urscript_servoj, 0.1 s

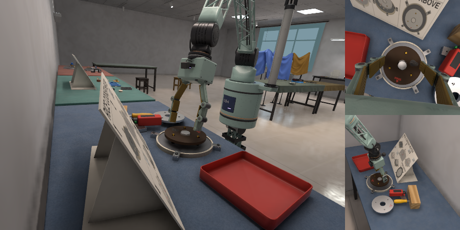R joints -29 47 98 0 19 20, 824 438 92, 24 13 -96, 17 -98 -9, 130. Torso joints 157. Camera 1217 1007 336, -49 -82 -30, -87 49 8
servoj([-0.5042, 0.8198, 1.7099, -0.0004, 0.3291, 0.3427])
rq_move(66)
set_torso([0.157])

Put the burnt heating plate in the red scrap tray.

servoj([-0.5004, 0.8378, 1.6376, 0.0008, 0.4418, 0.5992])
rq_move(113)
